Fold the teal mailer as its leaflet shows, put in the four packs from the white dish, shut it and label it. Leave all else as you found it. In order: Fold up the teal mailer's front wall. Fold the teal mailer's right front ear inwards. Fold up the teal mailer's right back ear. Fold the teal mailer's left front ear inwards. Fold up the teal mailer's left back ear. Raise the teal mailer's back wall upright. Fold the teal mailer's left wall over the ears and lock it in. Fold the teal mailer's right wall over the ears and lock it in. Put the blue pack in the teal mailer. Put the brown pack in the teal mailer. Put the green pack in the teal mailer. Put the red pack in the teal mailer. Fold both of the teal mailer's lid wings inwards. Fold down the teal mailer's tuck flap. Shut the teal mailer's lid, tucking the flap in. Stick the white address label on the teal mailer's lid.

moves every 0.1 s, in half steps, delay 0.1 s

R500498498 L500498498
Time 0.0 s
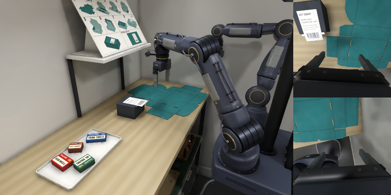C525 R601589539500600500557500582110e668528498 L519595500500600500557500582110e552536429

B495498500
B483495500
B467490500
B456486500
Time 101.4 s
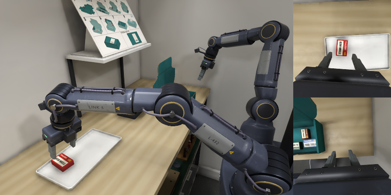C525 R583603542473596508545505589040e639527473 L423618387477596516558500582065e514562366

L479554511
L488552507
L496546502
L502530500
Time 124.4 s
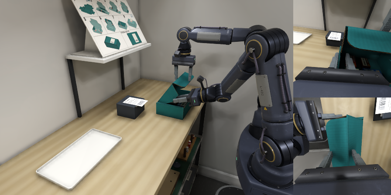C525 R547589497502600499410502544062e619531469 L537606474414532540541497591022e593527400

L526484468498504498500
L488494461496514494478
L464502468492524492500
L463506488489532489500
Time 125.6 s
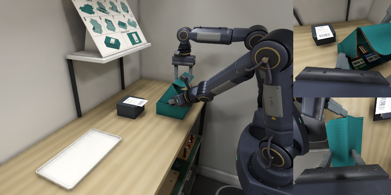C525 R547589497502600499410502544062e619531469 L528611472447553566578500563000e583528380

L504522506
L504522502
L504516500e478510501
hold
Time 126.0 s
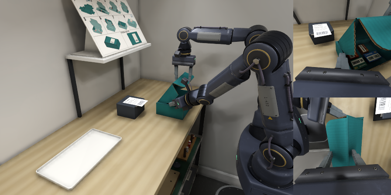C525 R547589497502600499410502544062e619531469 L529614473446552566578500563000e580529381

hold
hold
R494512502502502506505
R486524507507504512500
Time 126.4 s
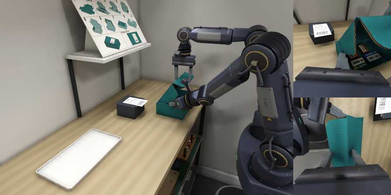C525 R547590497501600500411501545062e619531469 L529614473446551567578500563000e579529381

R484526507509504518500e515494483
R486522507511502521493
R490514507514500527500
R492512506516500531484
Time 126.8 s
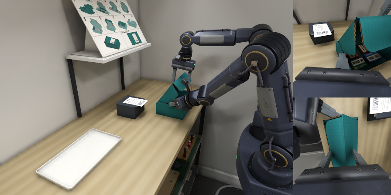C525 R544594498486599507412485545067e624529466 L529614473446551567578500563000e579529381

R504520500511500523500
R516532495505500510485
R518538493502500504500
R518544493502502500503 L502512502
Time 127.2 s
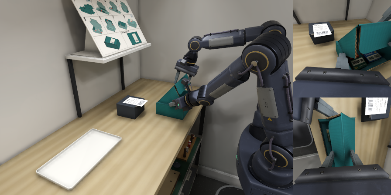C525 R545599498475596513415472544053e632527465 L529614473446551567578500563000e579529381

R514542493500502500500
R512542495500500502500
R508536498e500502492
R506530500502500502500
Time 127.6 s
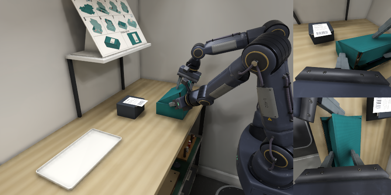C525 R547606496473595514415470544056e633526464 L529614473446551567578500563000e579529381

R504526500502500504500
R504522500500500502514
R512516495496502492500
R520512491491502482530
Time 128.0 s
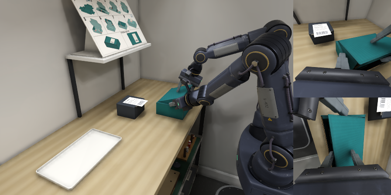C525 R549610496472595514416469544059e634526463 L529614473446551567578500563000e579529381

R525512489489500479500
R523514489489500481517
R520518491491500484500
R516522493493500486500
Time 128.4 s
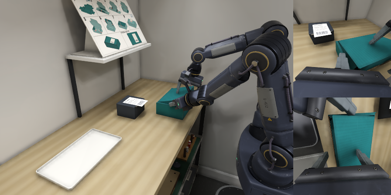C525 R553613494484598508413482546090e631527464 L529614473446551567578500563000e579529381

R510522497
R508522498
R506518500
R504514500 L500510498496500498514
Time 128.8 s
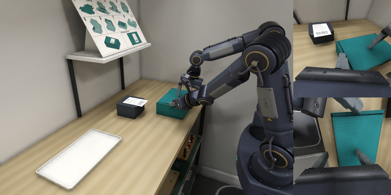C525 R554616493486599507412485546090e629528464 L529614473446551567578500563000e579529381

R502512500 L495492482494502502500
R502504500500500498475 L488472467491506511522
R504478504 L480468467484512531500
R503452512498500498460e510494503 L477472481475518550526
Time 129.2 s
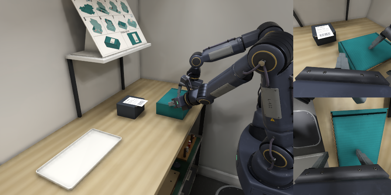C525 R554616493487599507412485545086e629528464 L526610468444550566580511559008e583528376

R502440540498500498460 L475482489471522560500
R502448566500500498460 L474486494471522558507e480506501
R503460580500502498470 L474490496475520554500e472512496
R500468578 L474490496477518547500e463516488
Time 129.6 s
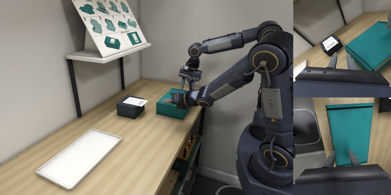C525 R554605505488599506412487546028e630527469 L520607467436539566574554540029e580529376

R502472574500500498482 L478490495478516543500e448526471
R502474570500500498500 L476490493480516541500e431540452
R502476566498500498500 L476490493482514539500e422554438
R502476562498500498490 L476488495482514537500e416568431
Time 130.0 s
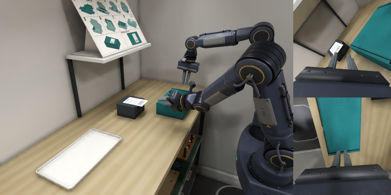C525 R554600520490599505412488546010e626529476 L515605466434530569558578522029e567537368

R501478558500500498500 L474488496480516541500e407594419
R501482552 L470486494479518545500e405622409
R500486540 L467484492479520549500e408650407
R501492520 L467482492479520549500e425660418
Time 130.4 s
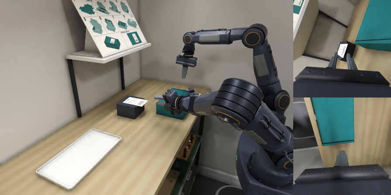C525 R554596531491599505412489546000e622531481 L509603465435520573533594504029e549559351

R502496504 L471486492480516543500e448638439
L484492495489508525500e476578471
hold
L504498504500502502500
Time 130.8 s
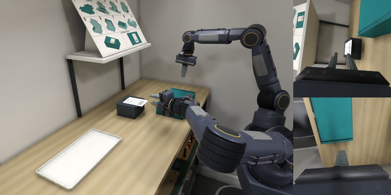C525 R554596531491599505412489546000e622531481 L505601464437514576514599493029e543577343

L504498502
hold
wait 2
R504500502 L504500502
hold
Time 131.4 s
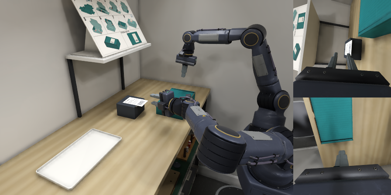C525 R554596531491599505412489546000e622531481 L505601464437514576514599493029e543577343

hold
L502498502
hold
L500500502
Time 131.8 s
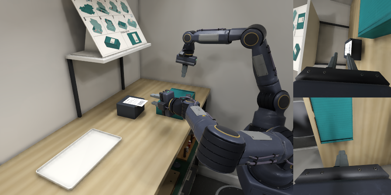C525 R554596532491599505412489546000e622531481 L505601464437514576514599493029e543577343

L494512508e482536505
L487528521e465576514
L482536527e459604522
L480536527e465614526
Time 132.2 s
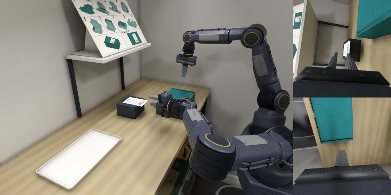C525 R554596532491599505412489546000e622531481 L502606468437514577514599493029e537590345

L480536527e475614525
Re498506502 L480536527e482612531
L478528529e488584533
Re496492500 L478510531e490544535
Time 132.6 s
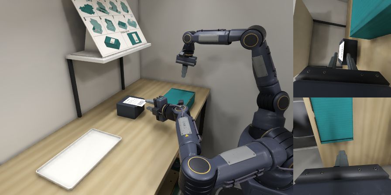C525 R554596532490599505412489546000e622530481 L497613474437514576514599493029e533611351

L478506531
L478502527
L487494517
hold
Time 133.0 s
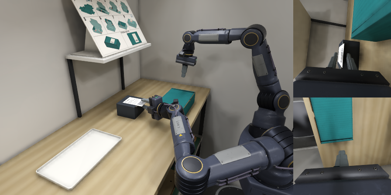C525 R554596532491599505412489546000e622531481 L493614479437514576514599493029e531613357

L502498502
L502498500500498500471
hold
L502498500500500500500
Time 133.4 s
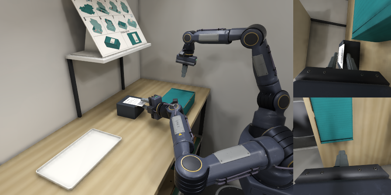C525 R554596532491599505412489546000e622531481 L493614480437514576514599493029e531613357

hold
hold
hold
hold
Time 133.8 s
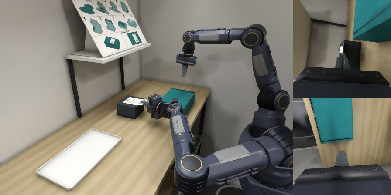C525 R554596532491599505412489546000e622531481 L493613480437514576514599494000e531612357

hold
L512480493
L522458491
L535440488
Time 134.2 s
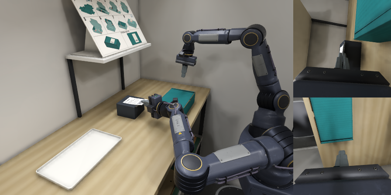C525 R554596532491599505412489546000e622531481 L494609479437514576514599494000e531609356

L540446494
L550458507
L567470520
L580484531500502500500e488496541
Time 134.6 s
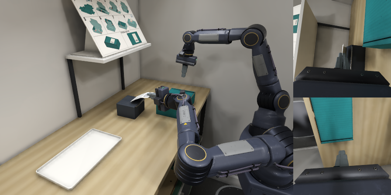C525 R554596532491599505412489546000e622531481 L505601480437514576514599493000e531601358

L582494535e487504553
L582498537500502500500e487504559
L582498537
L582498537500502500500
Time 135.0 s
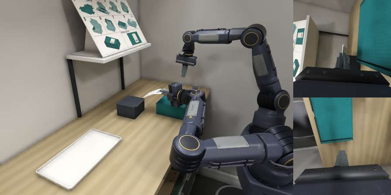C525 R554596532491599505412489546000e622531481 L521600487438514577514599493000e529601370

L580498537
L582498537e499494580
L582498535500502500500e503496580
L582500535e509494586
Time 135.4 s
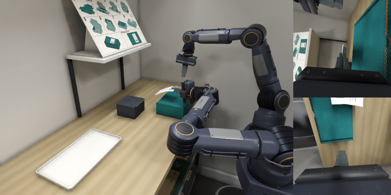C525 R554596532491599505412489546000e622531481 L538600495439514578514599493000e529599387

L576502534e513494583
L560514527
L537524516500502500500
L516520505
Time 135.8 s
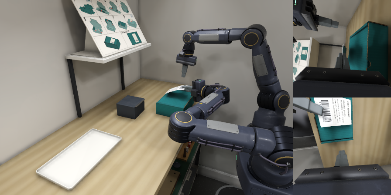C525 R554596532491599505412489546000e622531481 L550603501439514578514599493000e531599400

hold
L502500498
hold
hold
